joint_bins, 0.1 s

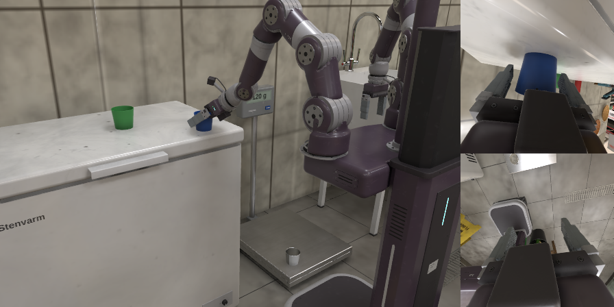R joints 35 -3 30 118 0 36 -35, 289 -346 864, -1 1 -100, 0 -100 -1, 94. L joints 4 17 28 111 -145 33 -17, 550 290 886, 74 36 -57, -44 90 0, 94. Torso joints 581. Camera -623 989 1284, 76 -54 -36, -58 -82 0

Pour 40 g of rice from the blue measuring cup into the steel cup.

128 128 128 128 128 128 128 255 128 128 128 128 128 128 128 255 128
